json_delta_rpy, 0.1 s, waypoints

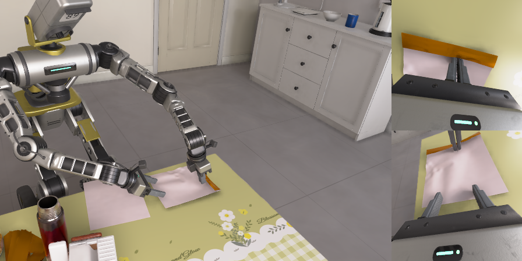R 525 162 16, 18 82 -55, 98 -22 0, 72. L 587 333 15, 5 25 -97, 98 -20 0, 4. Camera 1303 -390 846, -63 58 -51, 64 76 8

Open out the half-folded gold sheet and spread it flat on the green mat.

{"right": {"position": {"x": -0.9, "y": -1.3, "z": -8.6}, "rotation": {"roll": -1.6, "pitch": 0.7, "yaw": -0.2}}, "left": {"position": {"x": -0.9, "y": 1.0, "z": -0.6}, "rotation": {"roll": 9.1, "pitch": -1.6, "yaw": -0.1}, "grip": 0.06}}
